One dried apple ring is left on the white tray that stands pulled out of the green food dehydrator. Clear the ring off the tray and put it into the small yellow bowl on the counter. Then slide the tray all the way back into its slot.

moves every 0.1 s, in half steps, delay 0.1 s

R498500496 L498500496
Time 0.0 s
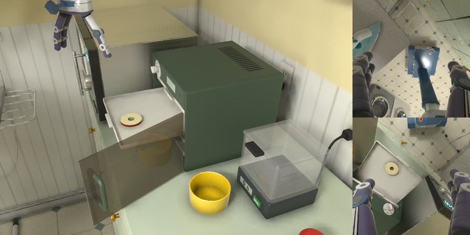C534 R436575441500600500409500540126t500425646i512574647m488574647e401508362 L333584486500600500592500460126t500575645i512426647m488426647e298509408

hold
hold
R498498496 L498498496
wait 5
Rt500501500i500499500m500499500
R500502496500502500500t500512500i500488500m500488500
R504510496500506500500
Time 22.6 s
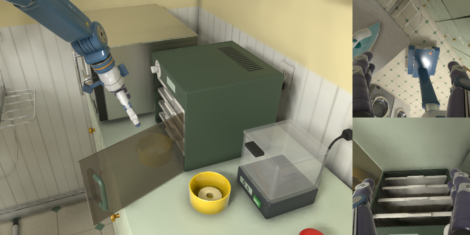C534 R461622442533594512464500593126t500425645i512574647m488574647e415517370 L332585486499600500592500460126t500575645i512426647m488426647e298509408

R498498496
R498498496
hold
hold
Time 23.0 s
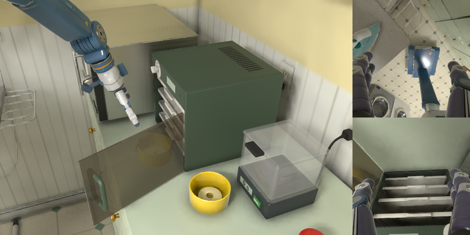C534 R461622442532594512464500593126t500424645i512574647m488574647e415516370 L333585486499600500592500460126t500575645i512426647m488426647e298509408

hold
hold
hold
hold
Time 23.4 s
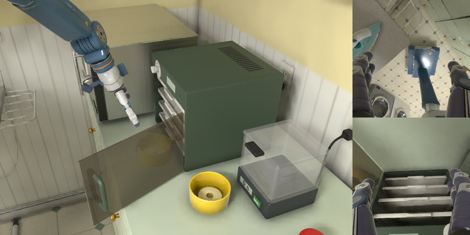C534 R461622442532594512464500593126t500424645i512574647m488574647e415517370 L333585486500600500592500460126t500575645i512426647m488426647e298509408

hold
hold
hold
hold
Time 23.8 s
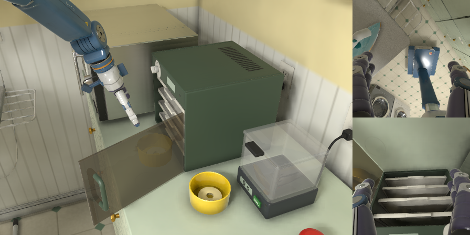C534 R461622442532594512464500593126t500424645i512574647m488574647e415517370 L333585486500600500592500460126t500575645i512426647m488426647e298509408

hold
hold
hold
hold
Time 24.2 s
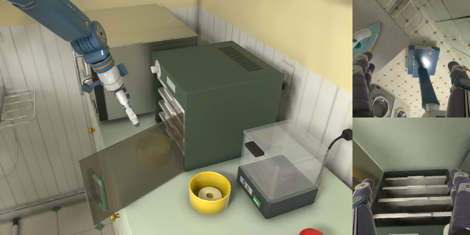C534 R461622442532594512464500593126t500424645i512574647m488574647e415517370 L333585486500600500592500460126t500575645i512426647m488426647e298509408

done
